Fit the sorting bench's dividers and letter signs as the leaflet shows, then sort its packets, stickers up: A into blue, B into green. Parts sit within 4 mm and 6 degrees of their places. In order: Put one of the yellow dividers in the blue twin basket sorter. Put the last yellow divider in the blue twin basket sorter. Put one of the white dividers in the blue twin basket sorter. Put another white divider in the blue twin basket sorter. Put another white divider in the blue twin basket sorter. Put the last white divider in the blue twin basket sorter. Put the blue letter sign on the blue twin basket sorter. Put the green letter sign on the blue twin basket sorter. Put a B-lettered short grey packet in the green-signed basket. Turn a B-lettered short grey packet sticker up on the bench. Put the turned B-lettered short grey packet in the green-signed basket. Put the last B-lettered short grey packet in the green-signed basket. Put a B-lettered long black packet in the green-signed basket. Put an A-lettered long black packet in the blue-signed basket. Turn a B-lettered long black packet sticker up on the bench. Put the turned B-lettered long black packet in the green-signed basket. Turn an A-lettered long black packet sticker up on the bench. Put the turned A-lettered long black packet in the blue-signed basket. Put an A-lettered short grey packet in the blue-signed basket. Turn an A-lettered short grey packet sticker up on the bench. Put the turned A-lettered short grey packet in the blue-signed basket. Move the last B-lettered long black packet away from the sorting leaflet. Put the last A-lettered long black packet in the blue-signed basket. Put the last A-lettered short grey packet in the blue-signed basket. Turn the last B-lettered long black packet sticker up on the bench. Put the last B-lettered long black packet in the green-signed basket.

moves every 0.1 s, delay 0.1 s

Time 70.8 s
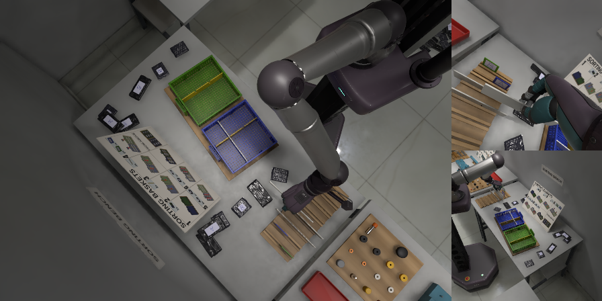C580 R558763247500600500425499434000t515540624i524552626m505553625r490542556l478542551e532651309

R448497554500503500500e478483556
R456500561500503500500e481487557
R466504568500503500500e483492558
R473506572500503500500e486495559
R478508573500503500500e489498560
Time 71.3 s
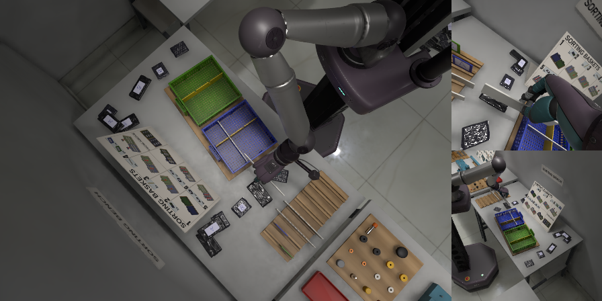C580 R536763272500600500422499437000t515540624i524552626m505553625r490542556l478542551e522644334

R480508574500503500500e493500562
R481508574500503500500e497501566
R482509572500503500500e501501567
R485515563e502509559
R488521550501502500500e501518547
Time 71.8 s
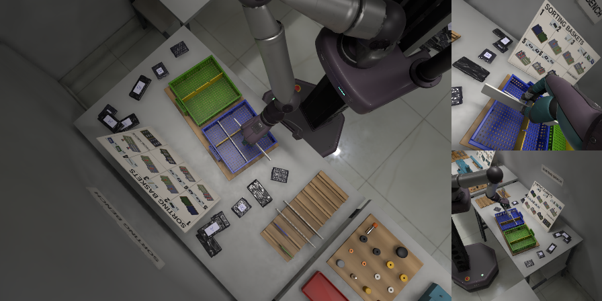C580 R526767307499600499419499441000t515540624i524552626m505553625r490542556l478542551e519644368

R493525530e497524528
R496524514e495525512
R499516503e495517502
R501508501e497509500
Re499502499
